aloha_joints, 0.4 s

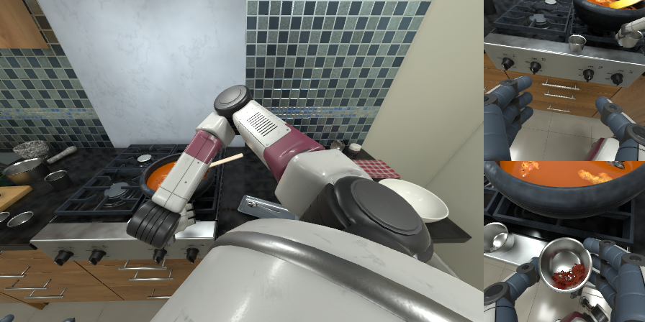R joints 102 34 57 132 51 93 49, 461 -213 1010, 53 -37 -77, -57 -82 0, 56, tips 0 -37 145, 23 33 146, 0 37 147, -23 31 147. L joints 56 66 99 139 27 35 -45, 442 102 1039, 56 -64 -53, -75 -66 0, 83, tips 0 51 145, 23 -50 147, 0 -50 147, -23 -50 147. Torso joints 308. Camera 92 -72 1469, 48 -67 -57, -81 -58 0
[0.971, 1.152, 1.728, 2.420, 0.475, 0.618, -0.792, 0.66, 0.000, 0.051, 0.145, 0.023, -0.050, 0.147, 0.000, -0.050, 0.147, -0.023, -0.050, 0.147, 1.775, 0.586, 0.987, 2.301, 0.886, 1.623, 0.857, 0.44, 0.000, -0.037, 0.145, 0.023, 0.033, 0.146, 0.000, 0.037, 0.147, -0.023, 0.031, 0.147, 0.308]

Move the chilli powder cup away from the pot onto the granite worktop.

[0.971, 1.152, 1.728, 2.420, 0.474, 0.619, -0.791, 0.66, 0.000, 0.051, 0.145, 0.023, -0.050, 0.147, 0.000, -0.050, 0.147, -0.023, -0.050, 0.147, 1.812, 0.603, 1.004, 2.320, 0.922, 1.628, 0.837, 0.32, 0.000, -0.028, 0.144, 0.023, 0.029, 0.146, 0.000, 0.027, 0.146, -0.023, 0.029, 0.146, 0.308]
